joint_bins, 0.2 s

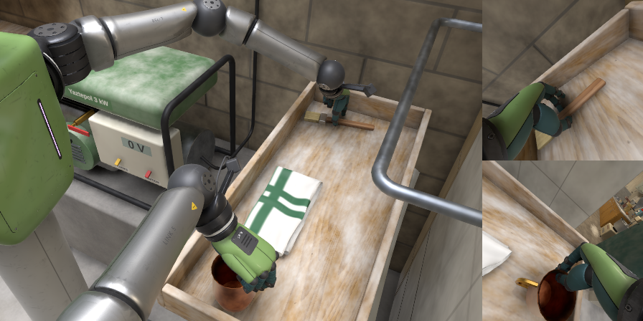R joints 88 22 -97 109 49 -91 102, 518 -17 990, 0 0 -100, 98 -21 0, 0, tips 15 39 124, 23 49 125, 7 50 124, -10 43 56, -22 42 51. L joints 92 53 -120 57 67 -64 95, 621 611 921, 1 0 -100, -22 -98 0, 32, tips 18 -30 123, 23 -93 128, 6 -60 126, -9 -40 59, -21 -40 54. Camera 591 -405 1627, -19 72 -67, 97 26 1

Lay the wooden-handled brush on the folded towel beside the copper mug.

128 128 128 128 128 128 128 0 128 128 128 129 129 129 128 128 128 128 128 128 128 128 128 128 128 128 128 128 128 128 44 128 128 128 128 128 128 128 128 128 127 127 127 128 127 127
